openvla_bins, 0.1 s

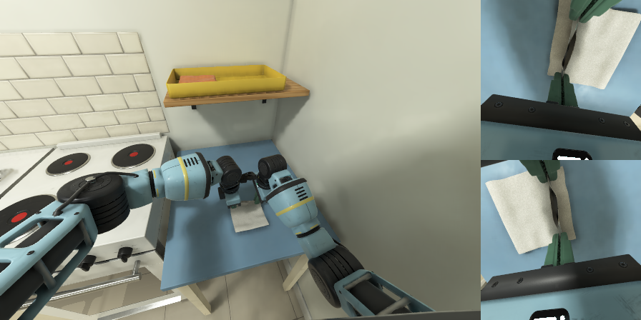R 68 167 661, -17 70 69, -24 -71 66, 2. L -28 180 647, 6 71 70, 22 68 -70, 2. Base. Head -3 40. Camera 1401, 0 -76 -64

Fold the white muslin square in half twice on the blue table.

128 129 131 125 129 127 0 128 129 131 127 128 128 0 128 128 128 128 128
